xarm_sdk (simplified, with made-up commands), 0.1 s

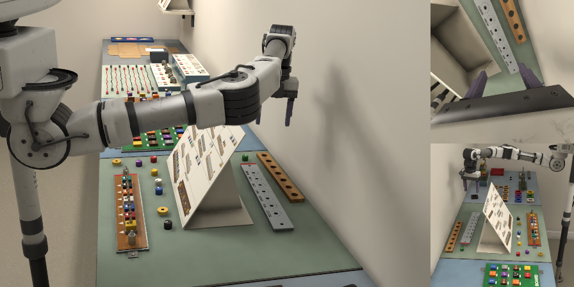R 696 427 254, -1 -1 -100, 100 -1 -1, 69. Base. Camera 570 -756 670, -2 92 -39, 100 4 4
arm.set_servo_cartesian([695.8, 426.8, 253.6, -179.7, 0.5, 89.2])
arm.set_gripper_position(534)
base.move(0.0, 0.0, 0.0)

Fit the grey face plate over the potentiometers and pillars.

arm.set_servo_cartesian([700.1, 426.2, 191.6, -180.2, 0.4, 97.2])
base.move(-0.1, 0.0, 0.0)
